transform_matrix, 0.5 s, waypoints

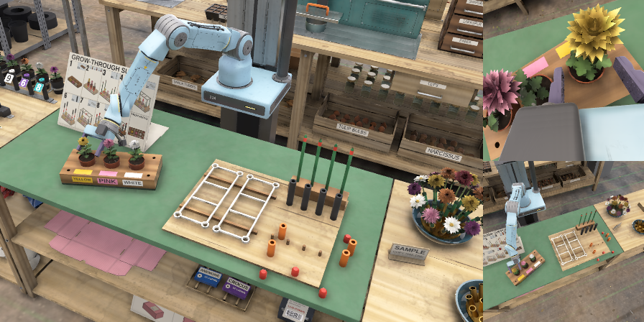R 757 -222 93, 84 2 -55, 1 -100 -2, 68. Base. Camera 1697 683 1064, -73 -28 -63, -40 92 5
matrix: 0.545 0.006 0.838 0.757 -0.013 -1.000 0.016 -0.222 0.838 -0.020 -0.545 0.093; gripper: 0.068
base: 0.000 0.000 0.000

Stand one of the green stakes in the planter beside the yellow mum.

matrix: 0.552 0.092 0.829 0.696 0.034 -0.996 0.088 -0.221 0.833 -0.020 -0.553 0.189; gripper: 0.024
